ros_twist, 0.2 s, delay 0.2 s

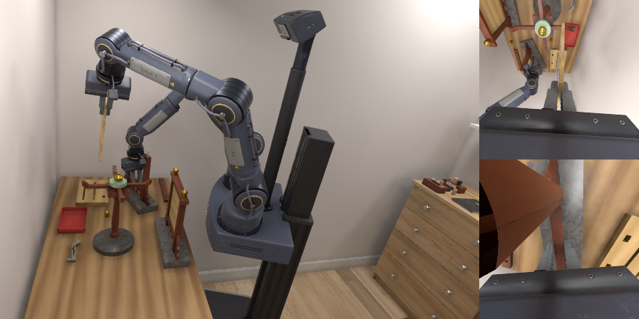R 510 -157 81, -7 -10 -99, 75 65 -12, 17. L 524 200 499, 22 -42 -88, 92 38 5, 5. Base. Camera 169 1124 817, -6 -92 -39, -98 -2 20

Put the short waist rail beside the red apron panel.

right_twist: {linear: {x: 0.003, y: 0.005, z: 0.060}, angular: {x: 0.00, y: 0.00, z: 0.00}}
right_gripper: {position: 0.038}
left_twist: {linear: {x: -0.023, y: -0.207, z: -0.041}, angular: {x: 0.36, y: -0.05, z: 0.37}}
left_gripper: {position: 0.000}
cmd_vel: {linear: {x: 0.000, y: 0.000}, angular: {z: 0.00}}
